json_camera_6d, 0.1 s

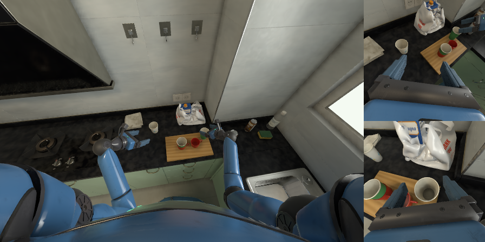R 186 65 922, -44 -15 88, 83 -45 34, 91. L -239 96 727, 47 -9 88, 79 49 -37, 88. Base. Head 2 53. Camera 915, 0 -61 -80
{"right": {"position": [0.186, 0.065, 0.922], "rotation": [-0.346, -0.882, -0.320, 0.827, -0.448, 0.339], "gripper": 0.091}, "left": {"position": [-0.239, 0.096, 0.727], "rotation": [0.400, -0.866, -0.299, 0.786, 0.492, -0.374], "gripper": 0.088}, "base": [0.000, 0.000, 0.000], "head": [0.029, 0.920]}

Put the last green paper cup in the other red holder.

{"right": {"position": [0.181, 0.076, 0.948], "rotation": [-0.349, -0.882, -0.317, 0.831, -0.447, 0.331], "gripper": 0.091}, "left": {"position": [-0.239, 0.096, 0.727], "rotation": [0.400, -0.866, -0.299, 0.786, 0.492, -0.375], "gripper": 0.088}, "base": [0.000, 0.000, 0.000], "head": [0.029, 0.920]}
